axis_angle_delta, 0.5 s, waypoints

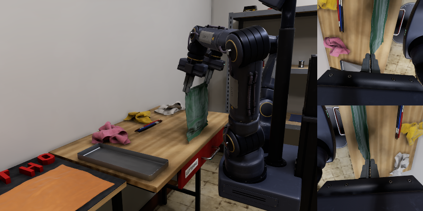R 322 -133 1049, 28 1 -96, 96 1 28, 2. L 317 119 1047, 29 1 -96, -96 -2 -29, 2. Base. Camera -106 1013 1219, 52 -82 -24, -85 -53 -3

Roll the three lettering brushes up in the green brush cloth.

right position: 2.8 0.0 -6.2; rotation: -0.08 1.00 0.01 3.6; gripper: 0.3
left position: 2.7 0.0 -6.2; rotation: -0.06 1.00 -0.02 3.7; gripper: 0.3
base: 0.0 0.0 0.0
